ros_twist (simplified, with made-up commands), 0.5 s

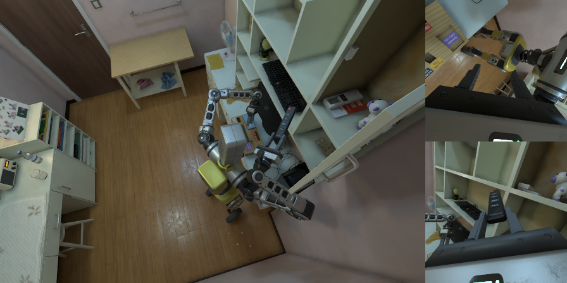R 226 -149 835, 94 31 12, 22 -85 49, 40. L 384 156 404, -56 -35 -75, -72 -25 65, 67. Base. Camera -207 -332 1632, 22 39 -89, 79 -61 -8

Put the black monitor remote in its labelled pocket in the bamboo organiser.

right_twist: {linear: {x: -0.016, y: 0.028, z: -0.088}, angular: {x: -0.63, y: -0.04, z: 0.25}}
right_gripper: {position: 0.030}
left_twist: {linear: {x: -0.090, y: -0.092, z: 0.212}, angular: {x: -0.08, y: 0.53, z: 0.50}}
left_gripper: {position: 0.061}
cmd_vel: {linear: {x: 0.000, y: 0.000}, angular: {z: 0.000}}
